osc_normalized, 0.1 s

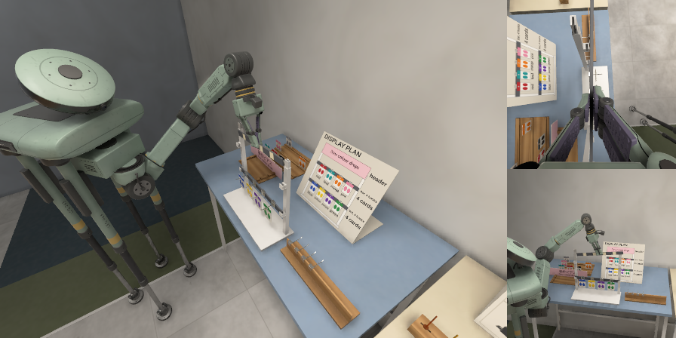R 721 129 361, 27 -23 -94, -68 -74 -1, 4. Base. Camera 975 -492 747, -32 73 -60, 93 36 -7

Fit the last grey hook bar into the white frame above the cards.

[-0.008, 0.022, -0.089, 0.025, 0.045, 0.026, 1.00, 0.000, 0.000, 0.000]
